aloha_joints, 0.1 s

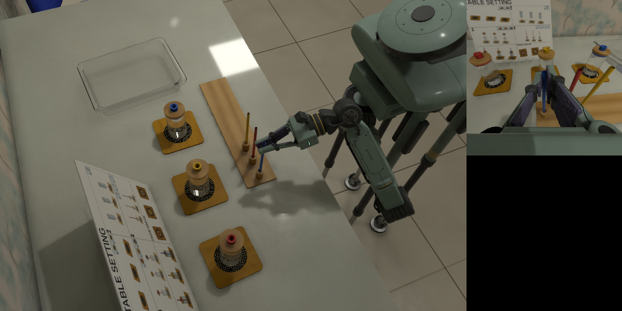R joints -81 89 30 126 98 83 -38, 656 118 1229, 93 -12 -34, -12 -99 0, 6. Torso joints 598. Base. Camera 991 685 2236, -21 -48 -85, -93 37 2
[-1.407, 1.560, 0.530, 2.208, 1.712, 1.450, -0.658, 0.05, 0.598, 0.000, 0.000, 0.000]

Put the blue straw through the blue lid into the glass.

[-1.391, 1.626, 0.499, 2.134, 1.679, 1.465, -0.647, 0.00, 0.598, 0.000, 0.000, 0.000]
